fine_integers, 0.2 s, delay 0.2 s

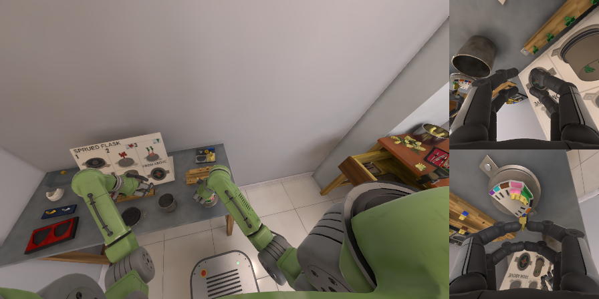R 435 27 76, 26 34 -90, -80 60 0, 7, tips 19 -12 131, 18 11 131, -18 6 130, -18 -7 130. L 511 274 122, 32 -32 -89, 76 65 4, 19, tips 18 18 146, 18 -17 146, -18 -18 146, -18 18 146. Base. Camera 107 -17 784, 62 -15 -77, -23 -97 0
43464,2686,7565,-12132,24422,2748,730,1867,-1182,13066,1842,1149,13112,-1842,596,12982,-1842,-669,12952,51055,27425,12175,11366,24379,-2210,1933,1842,1792,14646,1842,-1741,14624,-1842,-1754,14618,-1842,1752,14619,0,0,0

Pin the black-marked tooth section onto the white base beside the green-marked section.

43134,2396,5675,-10537,25063,2367,0,1865,-820,12862,1842,503,12786,-1842,276,12807,-1842,-405,12790,51069,27436,12128,11364,24377,-2204,1950,1842,1776,14642,1842,-1774,14635,-1842,-1787,14629,-1842,1785,14629,-5,-3,-1
